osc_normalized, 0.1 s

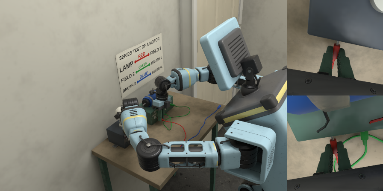R 612 27 45, 1 17 -99, 0 -99 -17, 11. L 613 254 45, 1 0 -100, 0 -100 0, 11. Base. Camera -124 1005 872, 57 -66 -48, -79 -61 -10

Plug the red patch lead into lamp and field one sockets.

[0.007, 0.002, -0.002, 0.000, 0.000, 0.000, 1.00, 0.004, 0.005, -0.002, 0.000, 0.000, 0.000, 1.00, 0.000, 0.000, 0.000]
